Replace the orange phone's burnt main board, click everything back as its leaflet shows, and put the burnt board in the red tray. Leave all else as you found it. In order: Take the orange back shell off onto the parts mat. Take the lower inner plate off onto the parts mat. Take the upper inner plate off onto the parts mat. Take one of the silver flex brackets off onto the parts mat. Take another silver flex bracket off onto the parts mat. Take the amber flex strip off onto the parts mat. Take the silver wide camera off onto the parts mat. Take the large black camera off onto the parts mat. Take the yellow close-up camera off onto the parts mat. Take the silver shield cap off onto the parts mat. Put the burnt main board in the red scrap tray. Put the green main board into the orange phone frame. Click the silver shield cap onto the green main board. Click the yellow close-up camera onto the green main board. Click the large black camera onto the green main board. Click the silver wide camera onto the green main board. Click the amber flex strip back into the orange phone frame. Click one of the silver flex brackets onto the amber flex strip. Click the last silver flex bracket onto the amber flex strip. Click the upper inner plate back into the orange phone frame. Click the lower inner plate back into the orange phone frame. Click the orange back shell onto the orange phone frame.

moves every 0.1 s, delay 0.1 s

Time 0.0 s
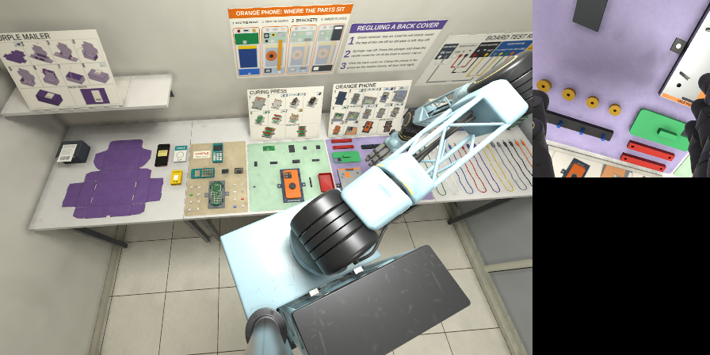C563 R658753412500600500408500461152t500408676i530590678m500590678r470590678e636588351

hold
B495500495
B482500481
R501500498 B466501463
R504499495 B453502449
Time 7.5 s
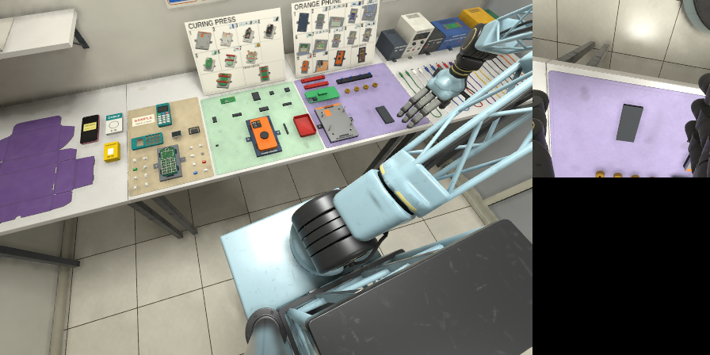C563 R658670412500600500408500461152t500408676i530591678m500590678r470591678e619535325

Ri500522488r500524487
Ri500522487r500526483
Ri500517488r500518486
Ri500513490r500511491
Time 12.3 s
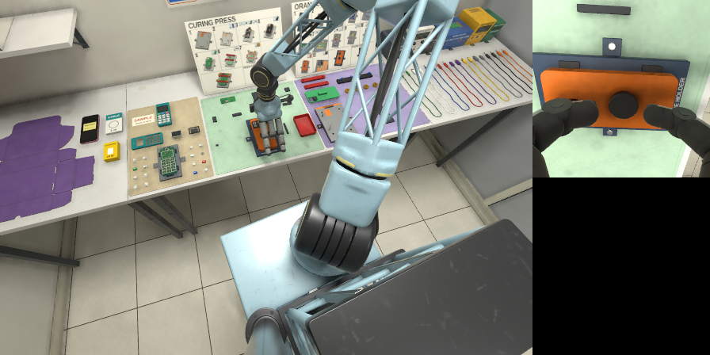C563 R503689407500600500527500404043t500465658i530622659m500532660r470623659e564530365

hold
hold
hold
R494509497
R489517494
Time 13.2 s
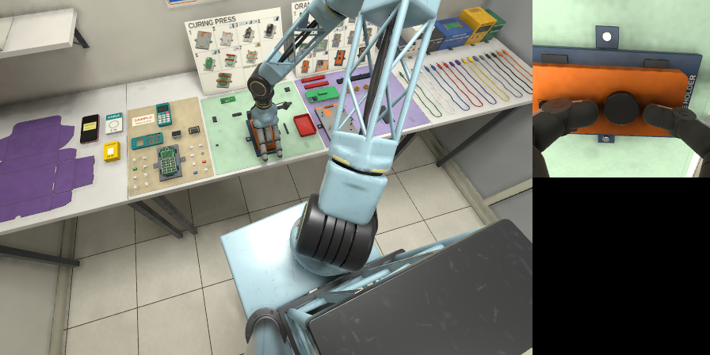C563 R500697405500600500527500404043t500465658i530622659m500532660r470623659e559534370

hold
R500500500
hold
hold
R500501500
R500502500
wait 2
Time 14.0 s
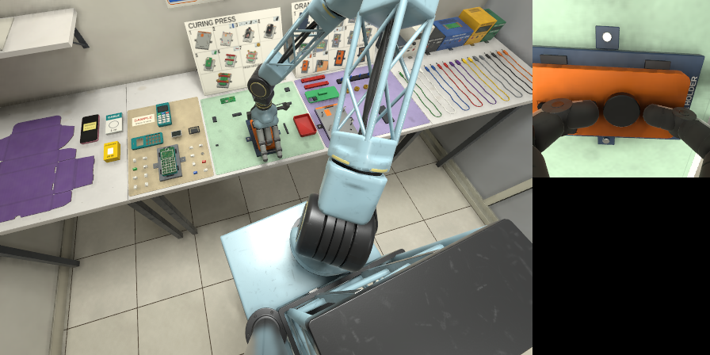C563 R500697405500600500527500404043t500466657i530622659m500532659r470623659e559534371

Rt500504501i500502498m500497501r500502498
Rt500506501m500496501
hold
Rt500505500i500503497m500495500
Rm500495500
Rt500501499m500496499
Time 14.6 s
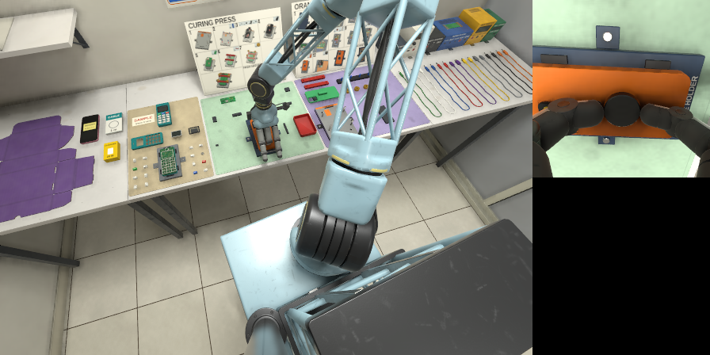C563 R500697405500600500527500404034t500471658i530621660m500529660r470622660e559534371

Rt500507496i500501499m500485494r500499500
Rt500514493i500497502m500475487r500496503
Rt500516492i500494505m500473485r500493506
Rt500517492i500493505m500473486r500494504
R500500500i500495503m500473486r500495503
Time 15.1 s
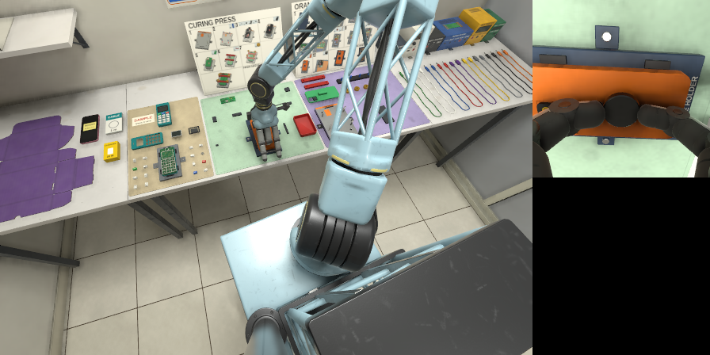C563 R500697405500600500527500404031t500472657i530615665m500526659r470615666e558534371

R500498500i500496503r500496503
R500496500i500493504r500492505
R500495500
R500493500t500519491i500497502m500472485r500497502
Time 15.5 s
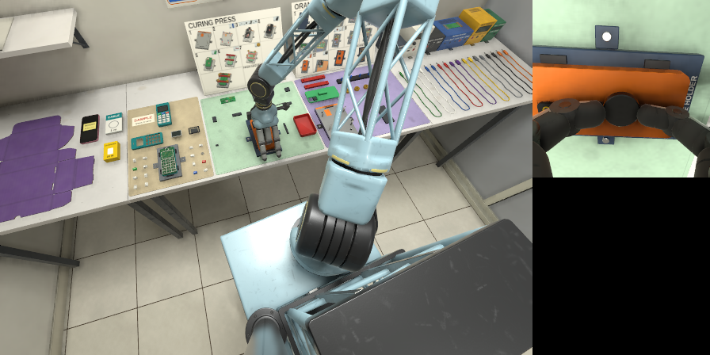C563 R500697405500600500527500404030t500472657i530609670m500526659r470609670e559534370

R500494500i500495502r500497501
R500495500
R500495500
R500493500i500495502m500471485r500496502
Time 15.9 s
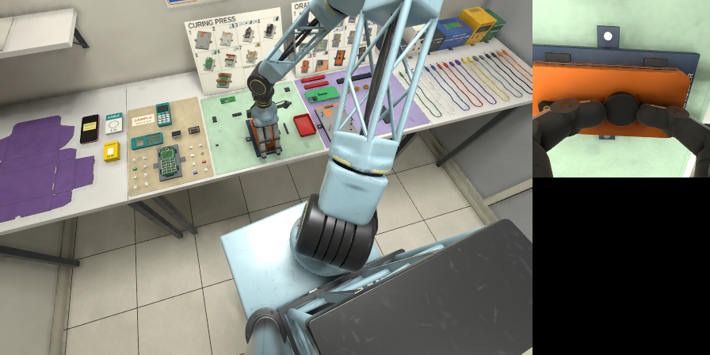C563 R500694405500600500527500404030t500473658i530601674m500526659r470602673e559533369

R500492500i500495502r500495502
R500493500
Rm500471484r500496502
R500499500
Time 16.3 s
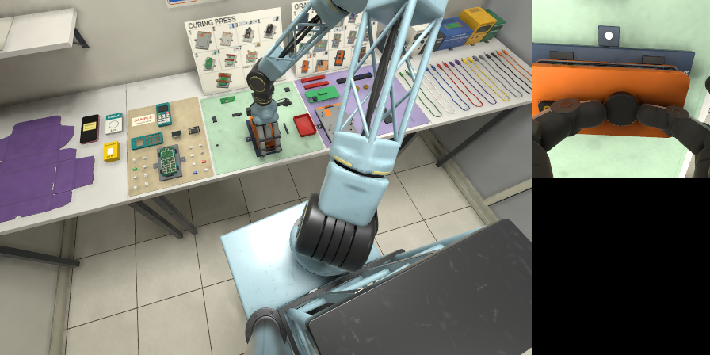C563 R500691405500600500527500404030t500473658i530595676m500526660r470596675e560531367

hold
hold
R489500495t500515493i500499501m500476488r500499500
R477500490t500512494m500480491
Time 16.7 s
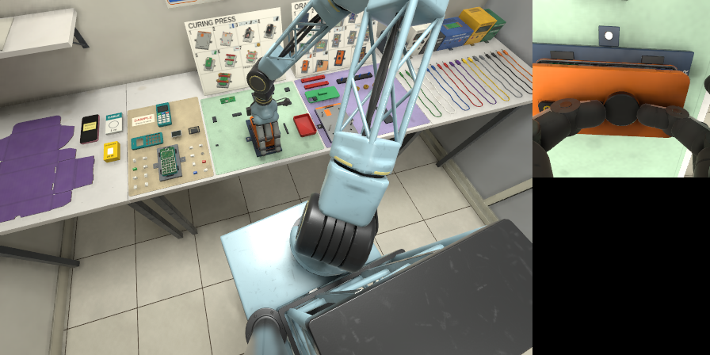C563 R500691405500600500527500404030t500473658i530595676m500526660r470595677e560531367

R463500484t500510495m500483493
R456500481t500509496m500486494
R452500479t500507497i500499500m500489496
R450499478e466502506
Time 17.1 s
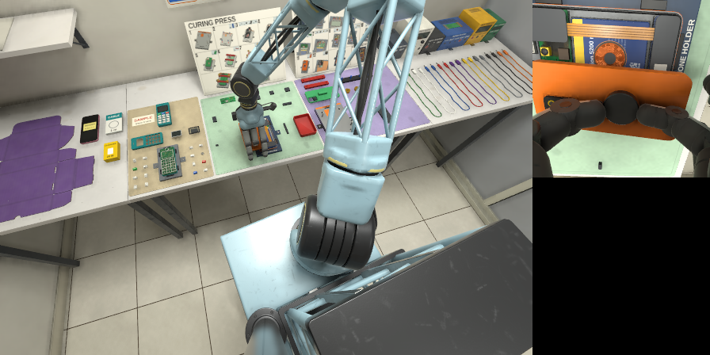C563 R485692398500600500527500404030t500472658i530594677m500526660r470594676e551531369

R449499478m500490496
R450501479t500506497i500501500m500491497
R456509481
R465517485m500492497
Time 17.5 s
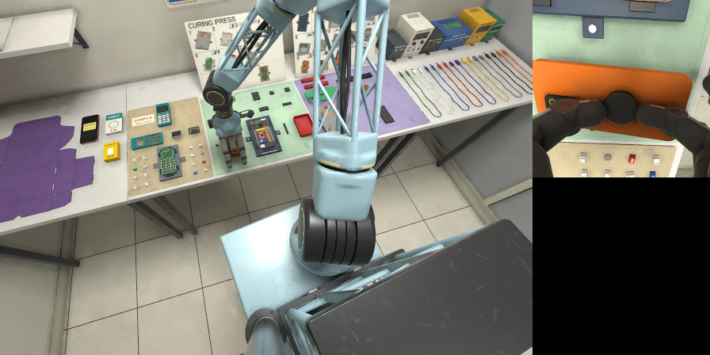C563 R465692390500600500527500404029t500472658i530594677m500525660r470594676e536532371

R480521491
R492519497
R500511499
R501505500
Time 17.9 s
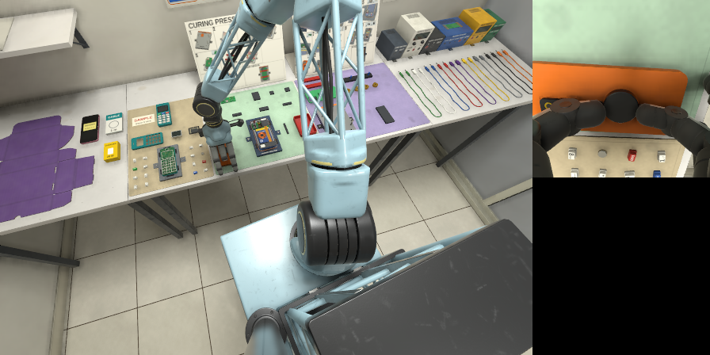C563 R457700386500600500527500404029t500473658i530595677m500525660r470594676e524537375

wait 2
R500501500t500503499m500496499
R500500500t500500501m500499500
Rt500499500m500501500
R501499500
R505493501500500501500t500498500m500502500
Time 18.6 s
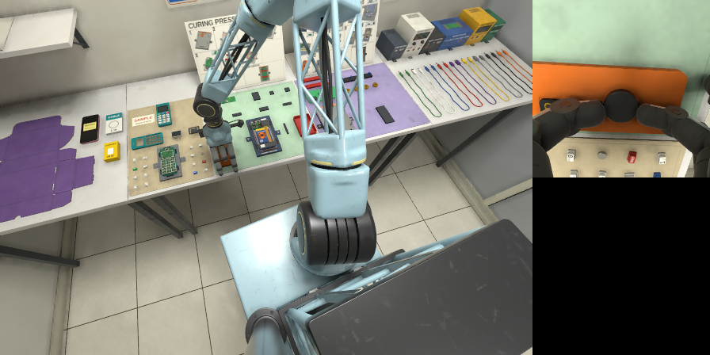C563 R457700387500600500527500404030t500472658i530595677m500525660r470594676e525537375

R511488502500500503500t500498500m500502500
R525489504499500504500t500495500i500507497m500505500r500507497
R538494505498500504500t500495500i500517491m500505500r500518490
R548498508498500504500i500521487r500520489
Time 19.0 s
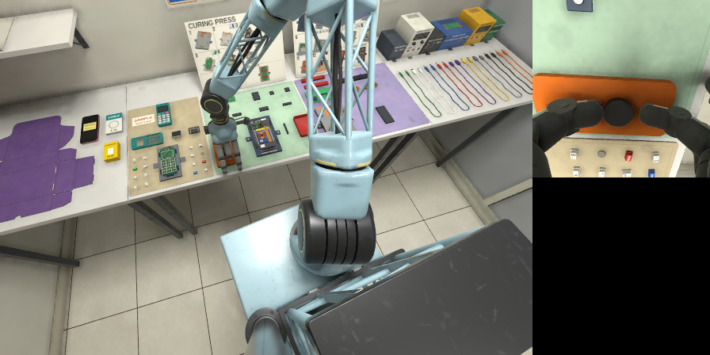C563 R466696388496600499527500404038t500468658i530602673m500530660r470602673e536533373

R551499507499500505500i500519487m500502500r500518488
R552500507499500505500i500512491r500513490
R552500508498500505500t500499500i500508493r500509493e558502493
R550500508498500504500i500505496r500506495e559506492
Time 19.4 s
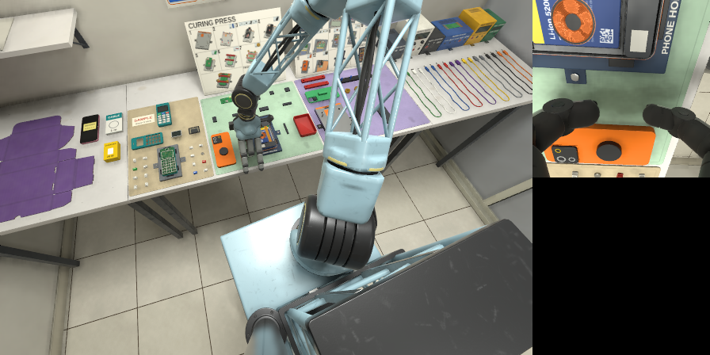C563 R484696391490599498528500404042t500466658i530620661m500532660r470620661e551532370

R547501507498500504500i500504497
R537501505499500504500
R527500504499500503500r500501499
R514500502i500501499
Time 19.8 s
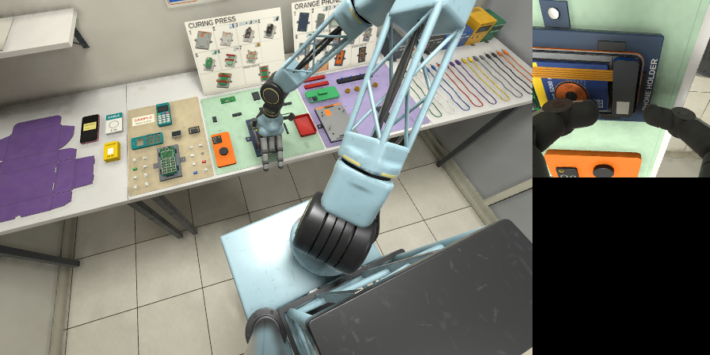C563 R501696393484599496528500404042t500466658i530624658m500532660r470624657e572534366

hold
hold
hold
hold
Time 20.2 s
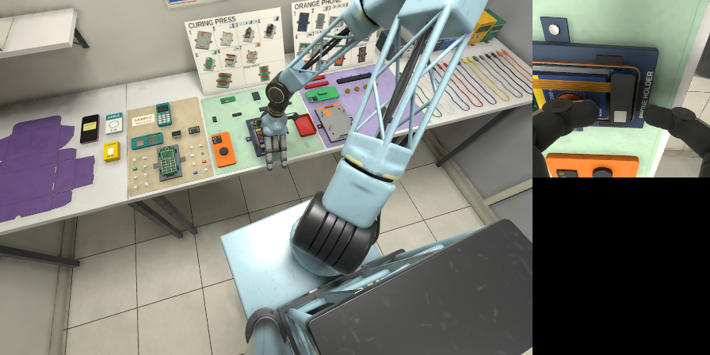C563 R503696393484599495528500404042t500466658i530623658m500532660r470625657e577535365

R500501500t500505500m500497500
R500502500t500506500m500495500
R499503500500501501500
R499503500t500504500m500495500
R500503500t500503500m500495500
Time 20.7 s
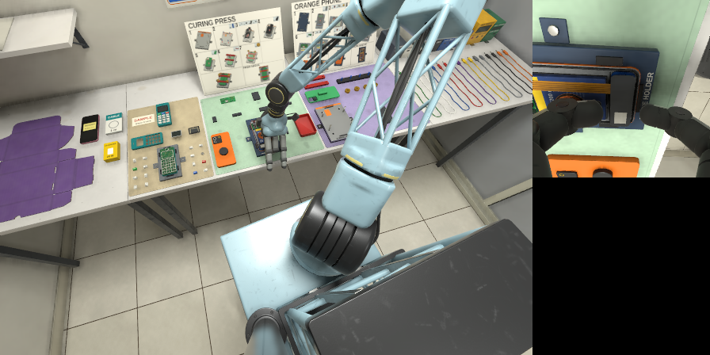C563 R503697393483598495527500404034t500471658i530623658m500528660r470625657e577536366

R500503500
R500503500t500503500
Rt500500499i500501499m500498499r500499501
Rt500504498i500498501m500492497r500495505
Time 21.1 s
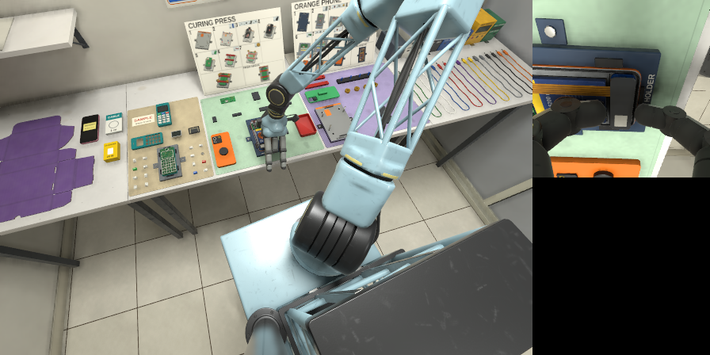C563 R503698393483598495527500404026t500473658i530623658m500523660r470625657e577536366

Rt500508496i500495504m500486493r500493506
Rt500509496i500492506m500486494r500493506
Rt500499502i500505496m500505503r500504496
Ri500507494m500511506
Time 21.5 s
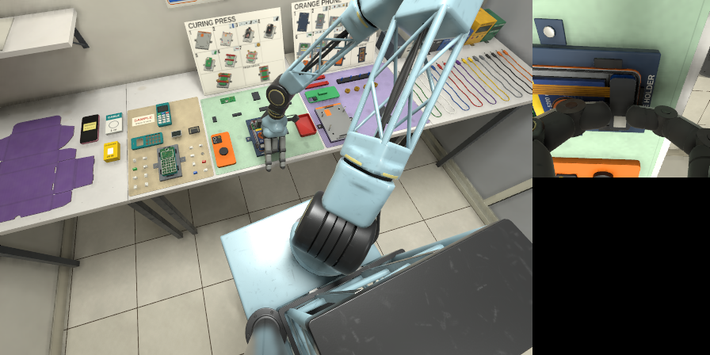C563 R503698393483598495527500404009t500480655i530614666m500512654r470619662e576536366

Rt500498503i500512490m500503505
Rt500503502
Rt500506500
Rt500503500m500497502
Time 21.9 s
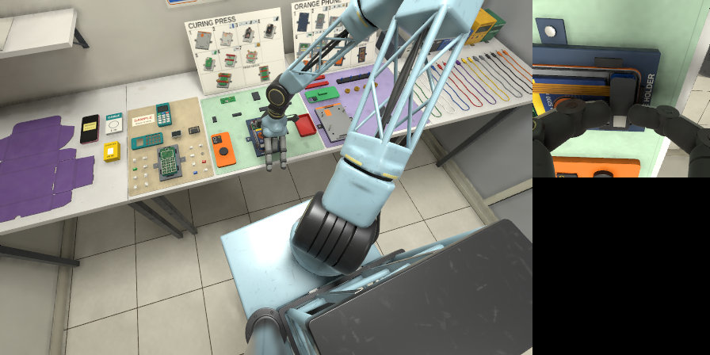C563 R503698393483598495527500404014t500479658i530624658m500516658r470624657e577536366

Rt500501499m500496501
hold
Rm500496501
hold
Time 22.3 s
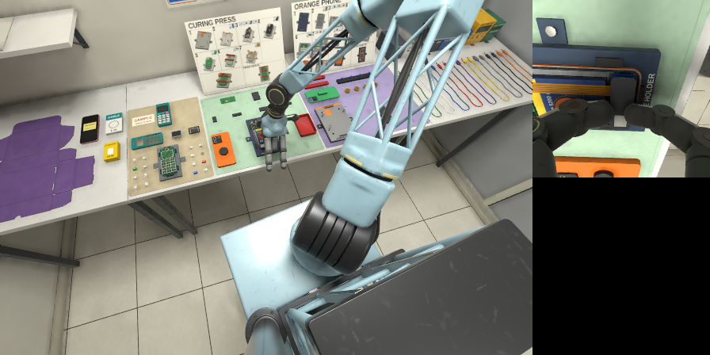C563 R503698394483598495527500404009t500479658i530625657m500512659r470625657e577536366

Rm500497502
Rm500497502
Rm500496501
Rt500503499m500499500r500499501
Rt500505498i500497503m500498499r500495504
Ri500492506r500493506
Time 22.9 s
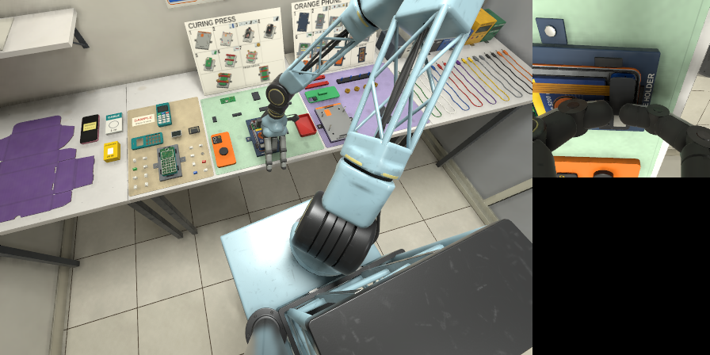C563 R503697393483598495527500404005t500479658i530625657m500508659r470625657e577536366

R500501500t500505498i500491507m500498499r500492506
R500500499i500492506m500498500r500492506
R500498499i500492506m500498500r500492506
R500496499t500504499i500492505r500492505
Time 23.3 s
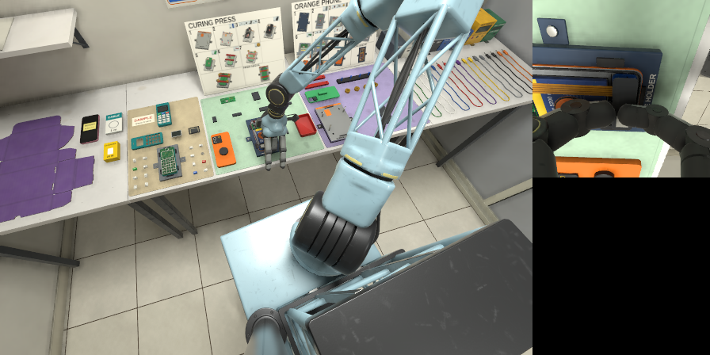C563 R503698394483598495527500404001t500482658i530616664m500506658r470616664e577536366

R500495499i500492505m500498500r500492505
R501495499t500504499i500492505r500492505
R501497499t500504499i500492504m500498500
Ri500494503r500494503
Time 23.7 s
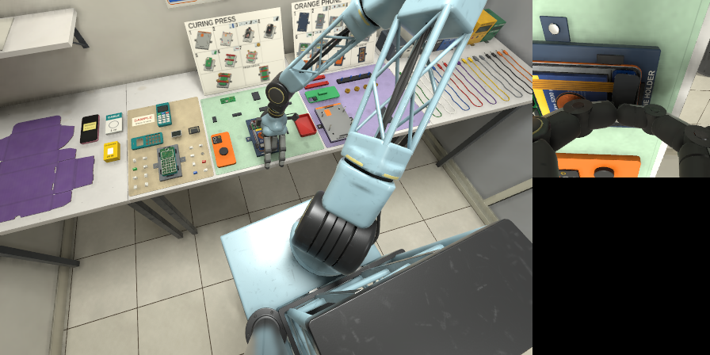C563 R503696394483598495527500404000t500484657i530606671m500505658r470606670e577535365

Rt500503499m500497499r500496502
Rt500503499
Rr500499501
R500498500t500501499i500503498m500500499r500503499
R500496499t500496500i500513493m500508501r500512493
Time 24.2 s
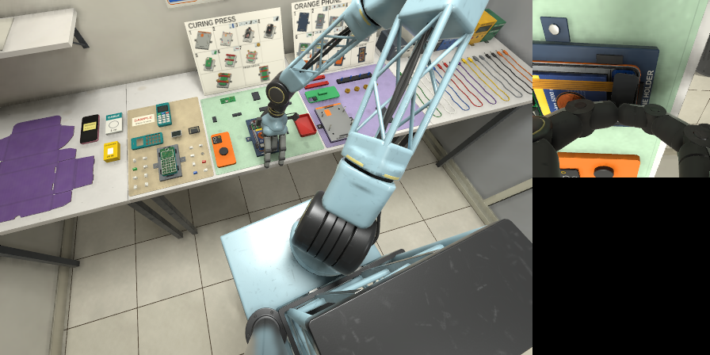C563 R503696393483598495527500404000t500486658i530600673m500505659r470601673e577535365

R500496499t500491500i500520487m500515501r500519487
Rt500490501m500515502r500518487
Rt500493500i500512490r500512491
Ri500507494r500507495
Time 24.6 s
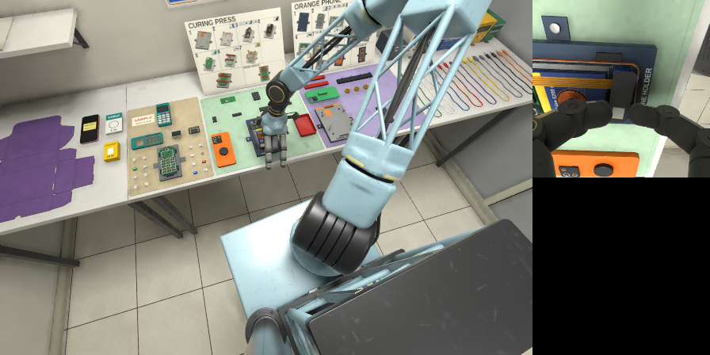C563 R503694393483598495527500404018t500478658i530619662m500519660r470620661e578535364

Rm500502500
hold
R500501500500502500500
R500504500500507500500
R500506500500510500500
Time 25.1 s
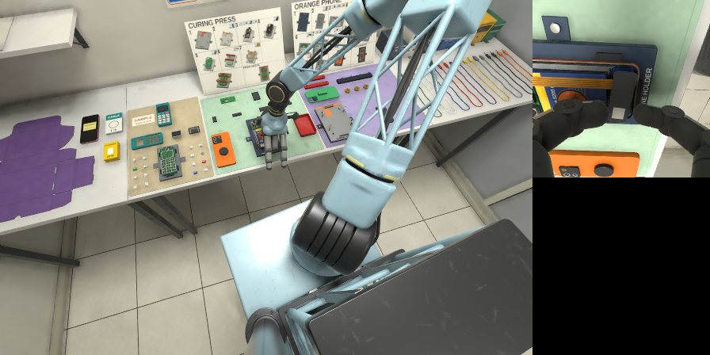C563 R503695393483598495526500403023t500475657i530624657m500522660r470625657e578534364

R500507500
R501505500
R501503500
hold
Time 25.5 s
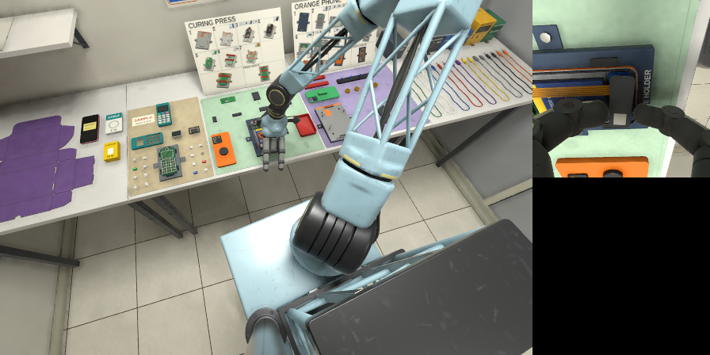C563 R503697393482598497517500402023t500475658i530624657m500522660r470625657e574534365

hold
Rt500503500m500497500
Rt500506500m500495500
Rm500495500
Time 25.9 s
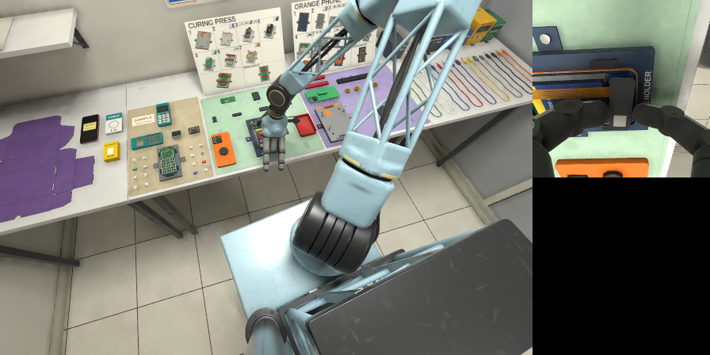C563 R503697393482598497517500402021t500477658i530624657m500521660r470625657e574534365

Rm500495500
Rt500499500m500498499
Rt500500499i500496504m500496498r500498502
Ri500494505r500495504
Rt500502499i500493506m500496498r500494505
